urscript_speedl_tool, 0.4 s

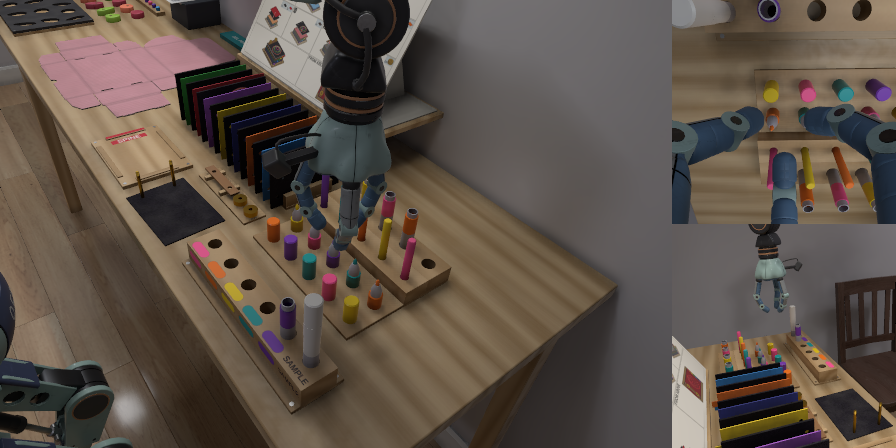R 28 391 461, -3 100 -1, -11 1 99, 32, tips 0 -24 147, 21 12 146, -20 12 146. Base. Camera 559, 4 64 76, 100 -6 0

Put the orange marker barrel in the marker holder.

speedl(in_tool([-0.181, 0.159, 0.006, -0.01, -0.02, 0.00]), a=5)
rq_move(197)
set_thumb([0.000, 0.000, 0.000])
set_index([0.000, 0.000, 0.000])
set_middle([0.000, 0.000, 0.000])
set_base([0.000, 0.000, 0.000])
